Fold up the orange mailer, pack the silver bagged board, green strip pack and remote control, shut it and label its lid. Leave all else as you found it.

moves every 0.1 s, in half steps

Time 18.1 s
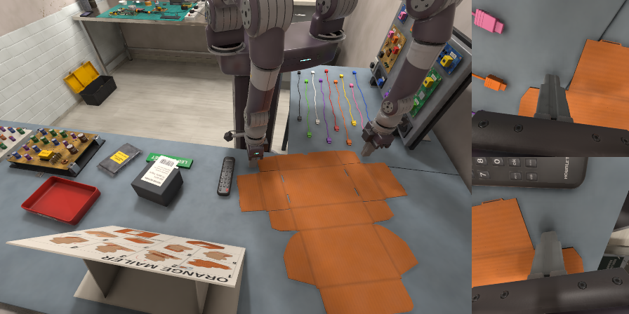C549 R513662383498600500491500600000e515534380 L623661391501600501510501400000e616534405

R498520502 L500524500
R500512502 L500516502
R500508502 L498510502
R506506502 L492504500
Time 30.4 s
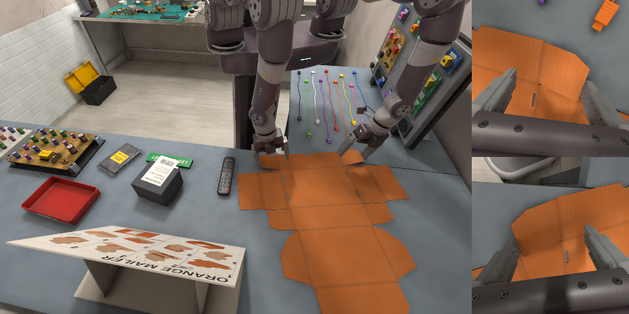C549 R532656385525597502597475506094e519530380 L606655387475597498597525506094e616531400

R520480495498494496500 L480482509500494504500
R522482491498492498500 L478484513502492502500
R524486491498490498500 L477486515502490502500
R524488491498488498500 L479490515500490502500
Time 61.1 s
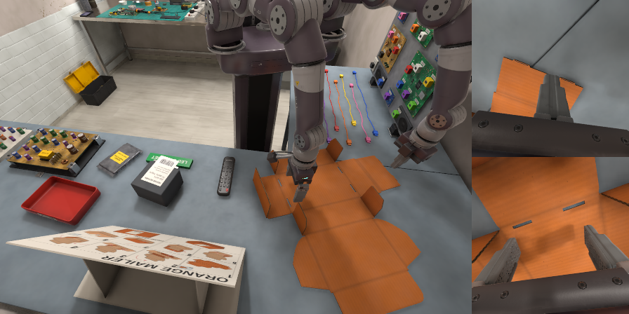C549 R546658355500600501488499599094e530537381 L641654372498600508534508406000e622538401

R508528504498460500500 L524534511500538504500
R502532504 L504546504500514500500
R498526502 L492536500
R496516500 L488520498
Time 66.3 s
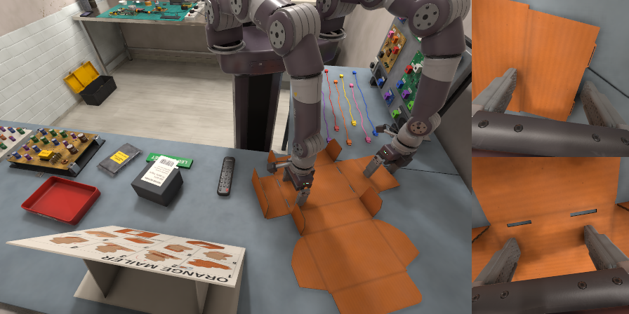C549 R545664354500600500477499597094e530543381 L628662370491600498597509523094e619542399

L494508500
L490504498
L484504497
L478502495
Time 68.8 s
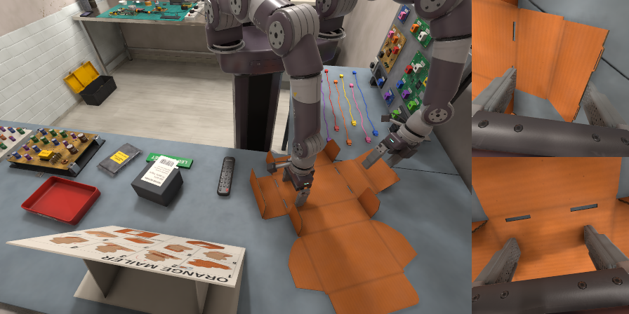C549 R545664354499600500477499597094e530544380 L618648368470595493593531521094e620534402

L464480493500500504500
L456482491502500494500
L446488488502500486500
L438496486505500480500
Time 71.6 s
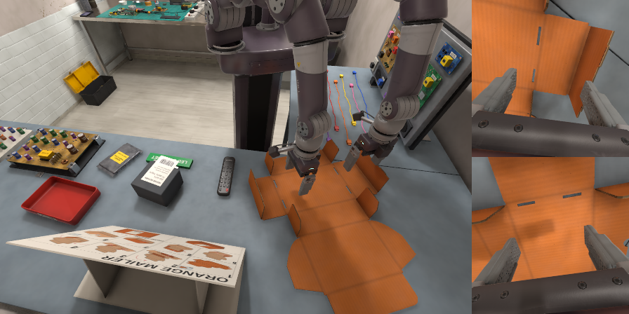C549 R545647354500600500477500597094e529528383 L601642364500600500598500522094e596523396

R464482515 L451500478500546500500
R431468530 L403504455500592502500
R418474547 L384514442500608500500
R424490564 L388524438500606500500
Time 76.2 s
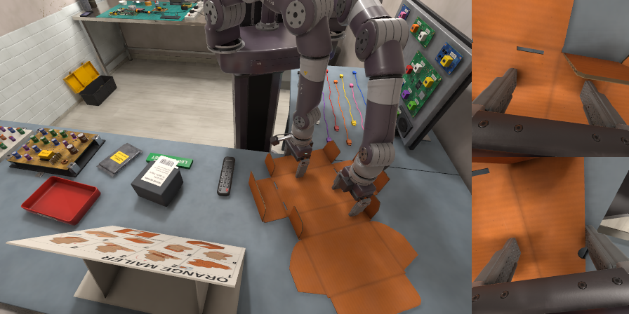C549 R551664383500600501474499597094e540538394 L587662343500600499523499403093e586553389

R507472482
R509462478 L500518508502500500500
R511456472
R513454466
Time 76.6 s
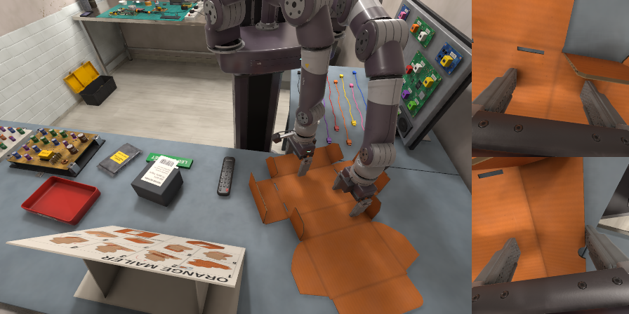C549 R551657380499600501474499597094e539532394 L588662342500600499523499403093e586554389

R515454460
R515462456
R515470456
R515480456
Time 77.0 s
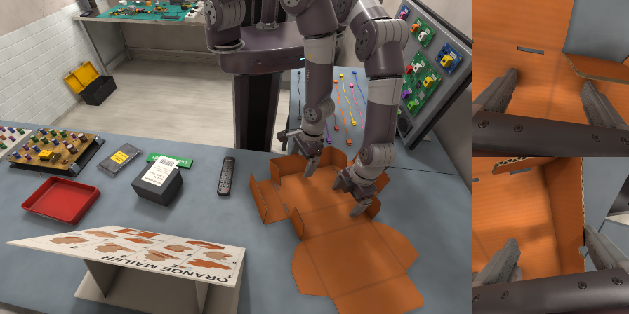C549 R554649372499600501474499597094e537527393 L588663342500600499523499403093e586554389

R513490460
R509496474
R506498488
hold
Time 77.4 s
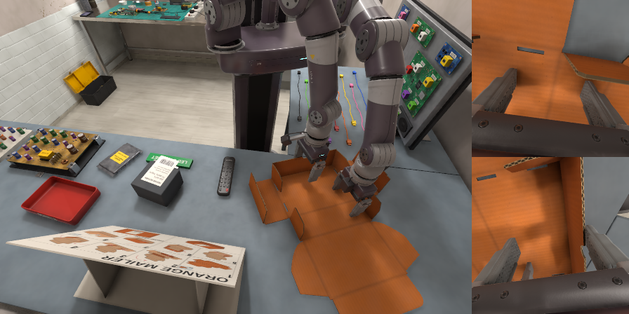C549 R555648367499600501474499597094e536528391 L588663342500600499523499403093e586554389

hold
R502510500498500498460
R502522504498500498460 L498514510
R497520516498500500460 L498506510
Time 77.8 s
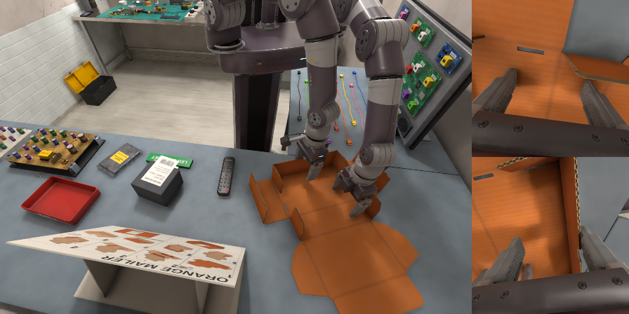C549 R555650367500600501474499597064e536530391 L588663342500600499523499403093e586554389

R495510528498500500460 L502492504
R493504534498500500460 L513474466494498500500
R493498532500500500475 L528458429486494500500
R491498528 L544468447
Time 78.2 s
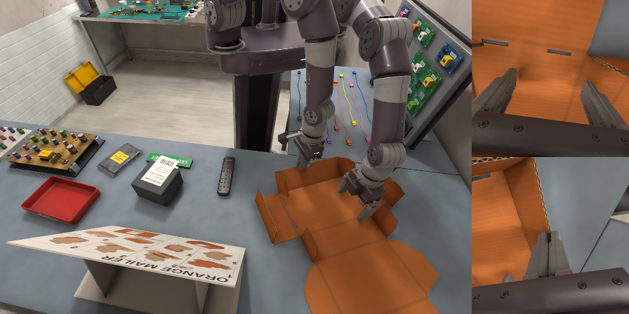C549 R554651373500600500474500597005e537529393 L591658335500600495525495403094e588553389

R493500520 L550486486496498500500
R496500512500500500500 L546496509500500500500
R498500506 L533496517502500498500
L515496529508500498500
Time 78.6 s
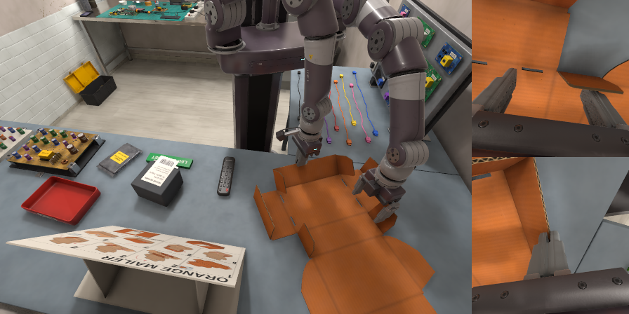C549 R553651375500600500474500597004e538528394 L601656335500600494526494404094e594552389

L497494536512500500500
L489490534
L489490530
L493482522
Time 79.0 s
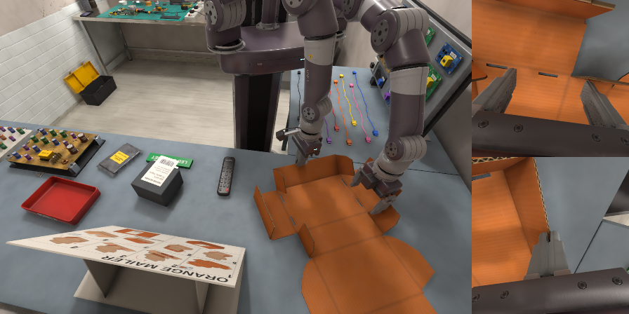C549 R553651375500600500474500597004e538528394 L600655341500600499526499403094e594547390

L493476522
L493470524
L491468528
L491470534502500500500
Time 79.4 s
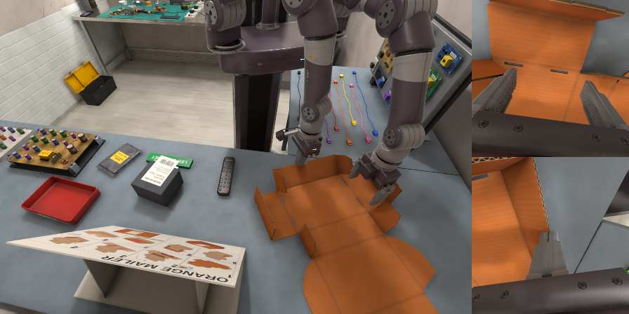C549 R553651376500600500474500597000e538528394 L599649346500600499526499403094e593538391

L489474540
L491480534
L495490518502500500500
hold
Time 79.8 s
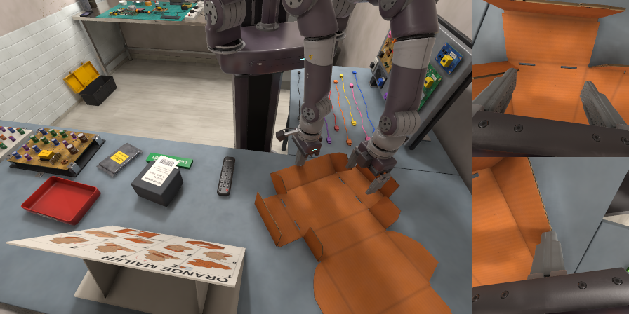C549 R553651375500600500474500597000e538528394 L597645352500600500526500403094e592531393

hold
R514490504504488486540 L512492494500486500500
R532484509511476472540 L526488491498474500500
R544492513511480464540 L546504501498482500500
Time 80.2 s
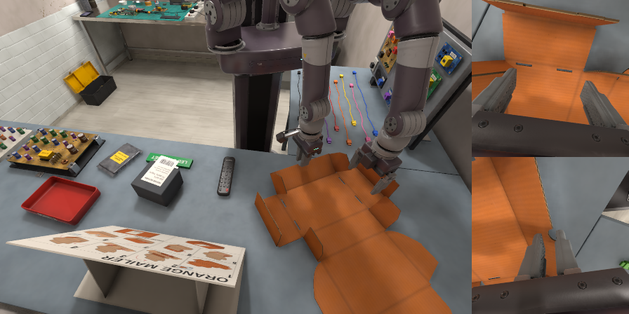C549 R557650376509600504466499594034e535527394 L600644351500600500535500406094e594531393

R553504518513492460521 L560528514500494500500
R550522516513498462500 L545556517
R538534507513500466500 L520576513
R522528497509500476500 L504572508
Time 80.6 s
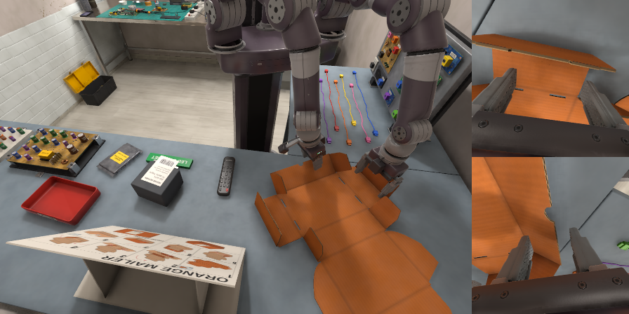C549 R567655379534593514462499593055e529538395 L609655354500600500537501407094e601541392

R508516488502500486500 L498552504
R504506486 L496534504
R504498486 L498522504
R507488482500500500500 L498518506
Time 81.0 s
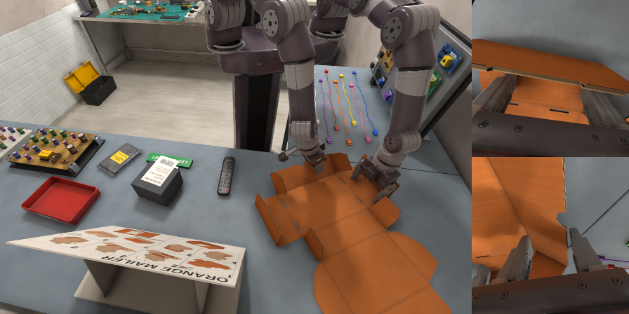C549 R568656376539591515462501593055e528542393 L609663354500600499537499407093e601548392

R509480476
R511480472
R513484468
R513494468
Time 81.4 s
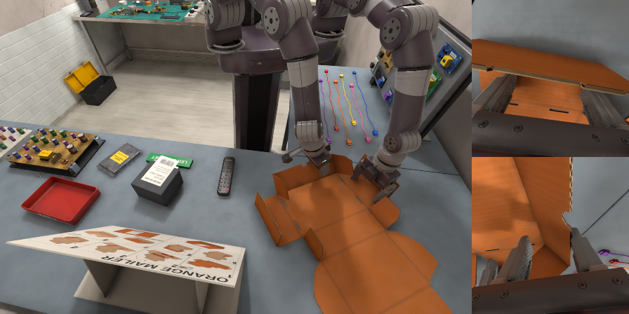C549 R570653371539591516462500593055e528540391 L609663354500600499538499407093e601548392

R513504468
R511508472
R511516476
R509520482
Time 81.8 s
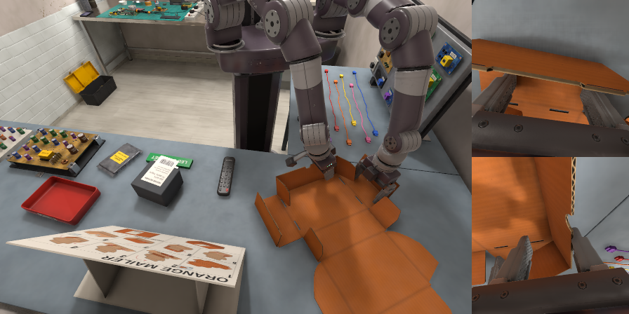C549 R572651367538591517462498593057e529542389 L609663354500600499538499407093e601549392

hold
hold
R502508506484500491467
R499496520474500487500
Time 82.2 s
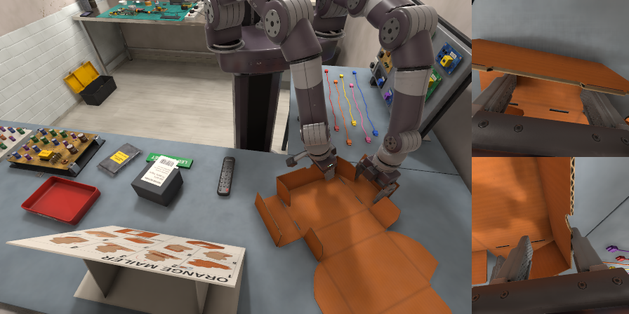C549 R572651367540591514463502593056e529541390 L609663354500600499538499407093e601548392

R502496512468500487500
R506504496468500487500
R506512490478500491500
R506520492486500496500
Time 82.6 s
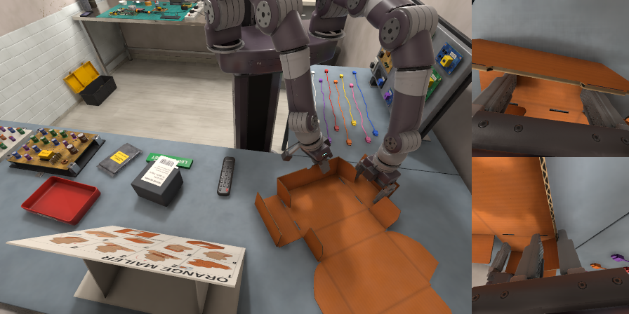C549 R572650368547588497464523590024e525540399 L609663354500600499538499407093e601548392

R506526494
R506530494
R502502496500500500500 L502504496500500500500
hold
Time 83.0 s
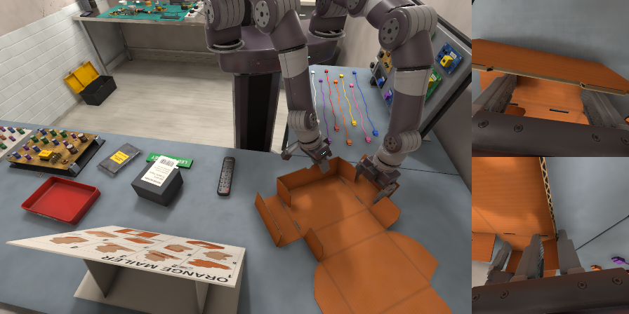C549 R571650369546588495464525590024e524540400 L610663354500600499538499407093e601548392

hold
hold
R500502500
hold
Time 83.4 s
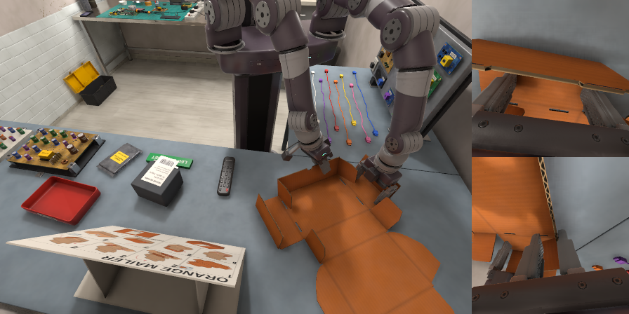C549 R572650368547588494464525590024e524540401 L610663353500600499538499407094e601548392

R500502502502500500476 L498506504
R498506512508500502500 L496510510502502500500
R497506518512500502500 L496514514
R500504512510500502500
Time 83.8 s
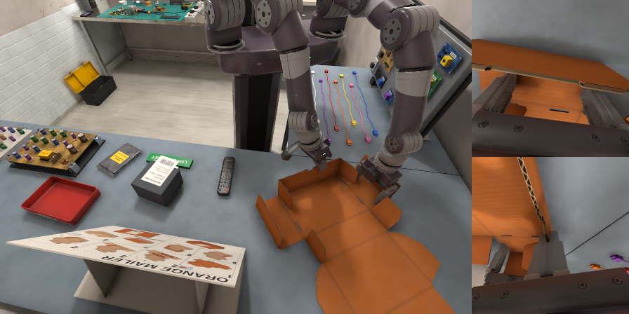C549 R571650369546589498464520591003e525539399 L610663353500600499538499407094e601548392

R502504508508500502500 L496510514504502502500
R504504504512500504500 L496496512
R504504500520498507500 L496476512
R504504502524500509500 L496446504500502500500
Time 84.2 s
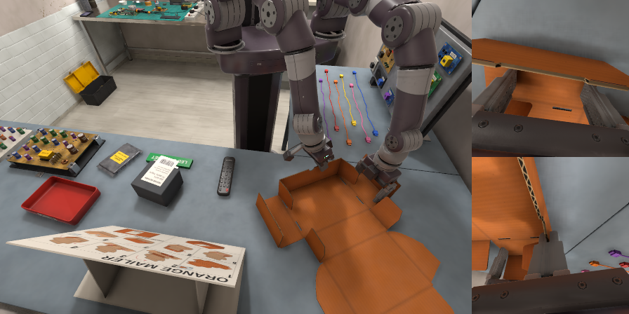C549 R572650369543590506464511593003e527538395 L609661354500600500537500407094e601546392

R502504512524502507500 L496426498500504500500
R499506532514504504500 L494416488502506500500
R498506550508506502500 L491420476502508500500
R498506560506508500500 L483446463500508500500
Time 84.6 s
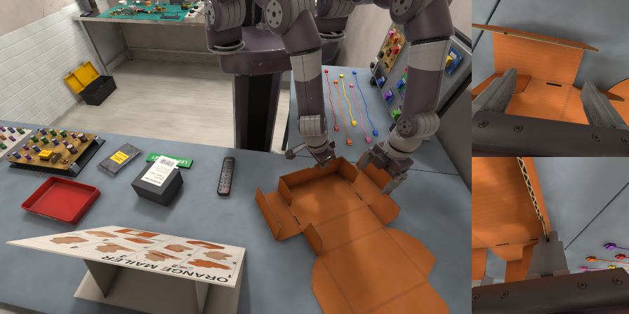C549 R573650372541591511467503595003e529537394 L608645352500600501533501406093e599532394

R498506564506506502500 L482468451498508500500
R494508568510502502500 L484484445496508500500
R492508564512500502500 L488498452494506500500
R492508556512498502500 L493516468494504498500
